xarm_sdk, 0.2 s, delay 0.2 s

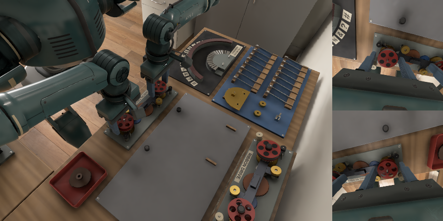R 333 -88 45, -1 0 -100, 0 -100 0, 64. L 333 80 46, -1 0 -100, 0 -100 0, 64. Base. Camera 604 -290 550, -31 49 -81, 82 57 2
right.set_servo_cartesian([333.5, -88.0, 44.8, -180.0, 0.4, -0.1])
right.set_gripper_position(493)
left.set_servo_cartesian([333.5, 79.9, 45.6, -179.7, 0.5, -0.2])
left.set_gripper_position(493)
base.move(0.0, 0.0, 0.0)

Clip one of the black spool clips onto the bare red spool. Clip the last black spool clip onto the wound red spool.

right.set_servo_cartesian([351.0, -91.3, 80.7, -180.0, 0.3, -0.1])
left.set_servo_cartesian([351.2, 76.6, 81.1, -179.8, 0.5, -0.2])
base.move(-0.1, 0.0, 0.0)
